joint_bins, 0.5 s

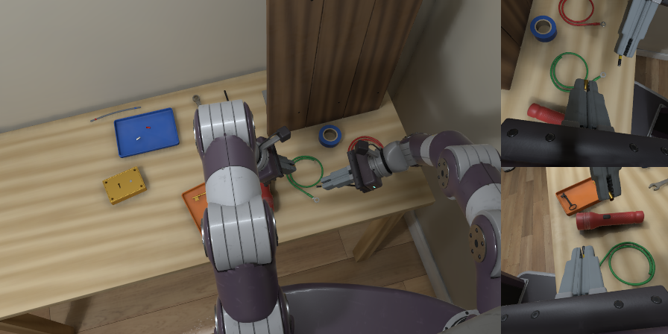R joints -8 57 50 47 -112 -63 -150, 435 53 119, -21 81 -55, 97 25 -1, 4. L joints 15 40 40 87 81 38 19, 458 153 143, 22 -57 -79, -94 -35 -2, 5. Torso joints 800. Base. Camera -28 159 1255, 39 7 -92, 10 -99 -3

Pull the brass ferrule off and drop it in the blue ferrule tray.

91 133 127 125 127 141 129 0 180 150 131 95 168 130 128 0 128 128 128 128
